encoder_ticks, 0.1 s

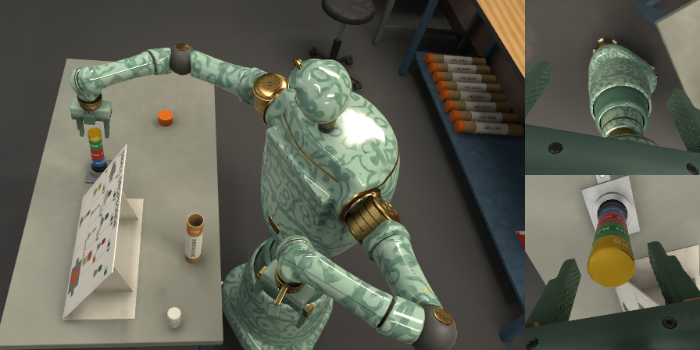R joints 82 65 -73 71 119 -109 -22, 512 -517 193, 1 1 -100, -88 47 0, 64. L joints 137 69 -112 133 -107 113 -135, 344 287 327, 0 0 -100, 36 -93 0, 110. Torso joints 318. Base. Camera 785 649 1409, -42 -50 -76, -85 50 15
2986,2792,1213,2858,3400,804,1798,64,3608,2839,775,3558,827,3334,515,110,318,0,0,2048

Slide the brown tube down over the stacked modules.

2996,2797,1213,2866,3406,791,1809,64,3608,2839,775,3558,827,3334,515,110,318,0,0,2048
